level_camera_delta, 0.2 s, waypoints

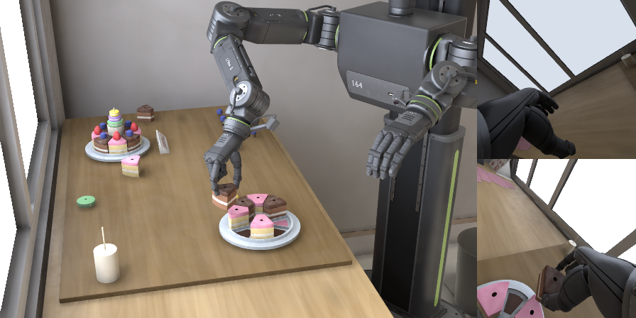R -36 671 1266, 6 98 -18, -75 -7 -65, 26, tips 13 13 104, 13 66 105, 5 38 53, -9 35 47, -18 35 43. L 252 532 1059, -26 93 -26, 66 37 66, 60, tips 13 -3 105, 17 -76 105, 4 -75 105, -10 -76 102, -23 -77 91. Base. Camera 803, -1 43 90, 100 1 0

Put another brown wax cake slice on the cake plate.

R531516481499487500485t501516497i501484497m500500501r500500500l500500500 L500500500
